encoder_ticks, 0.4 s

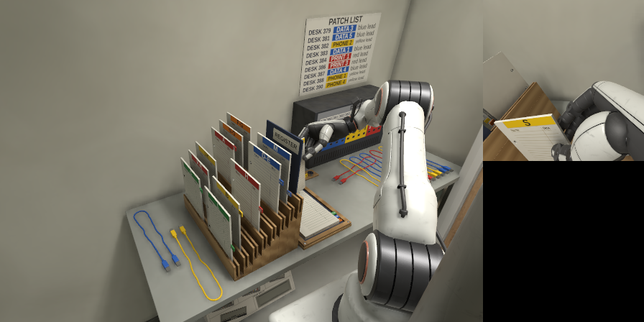R joints 44 53 67 18 113 -88, 601 -215 175, -30 81 -51, 95 29 -11, 8, tips 20 51 176, 33 80 177, 9 81 177, -13 60 82, -32 59 74. Torso joints 503. Base. Camera -100 373 705, 76 -37 -53, -44 -90 -1
2546,2647,2813,2252,3338,1051,8,20,51,176,33,80,177,9,81,177,-13,60,82,-32,59,74,503,0,0,2048

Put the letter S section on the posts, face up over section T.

2569,2813,2706,2247,3527,1038,0,21,57,177,33,76,178,9,77,178,-14,58,94,-30,56,85,503,0,0,2048
